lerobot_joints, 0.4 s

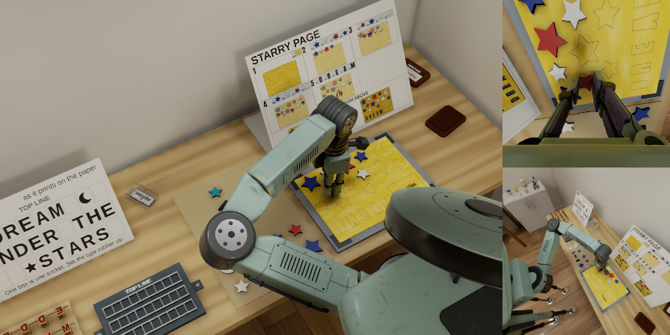R joints -52 108 78 121 69 91 29, 608 -85 891, 0 0 -100, -98 19 0, 22. Torso joints 587. Base. Camera -101 448 2147, 54 -25 -80, -48 -88 -5
{"j1.pos": -51.5, "j2.pos": 107.7, "j3.pos": 78.2, "j4.pos": 121.4, "j5.pos": 68.8, "j6.pos": 90.6, "j7.pos": 29.2, "grip.pos": 18, "t1.pos": 586.6, "forward.pos": 0.0, "left.pos": 0.0, "turn_left.pos": 0.0}

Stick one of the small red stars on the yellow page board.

{"j1.pos": -51.4, "j2.pos": 107.1, "j3.pos": 79.4, "j4.pos": 122.1, "j5.pos": 70.0, "j6.pos": 89.8, "j7.pos": 28.9, "grip.pos": 14, "t1.pos": 586.7, "forward.pos": 0.0, "left.pos": 0.0, "turn_left.pos": 0.0}
